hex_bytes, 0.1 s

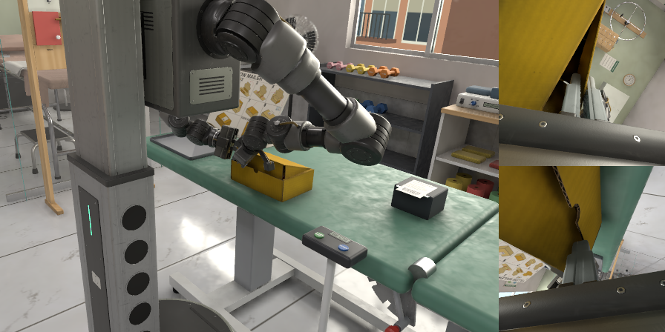R 6 477 1269, -16 68 71, -61 50 -61, 0. L 26 465 1336, 89 14 -44, 25 -95 19, 6. Base. Camera 564, 2 36 93, 100 -5 0

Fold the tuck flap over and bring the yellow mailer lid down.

7F67FF7F3800800800FFF800800800800800800FFF800800800
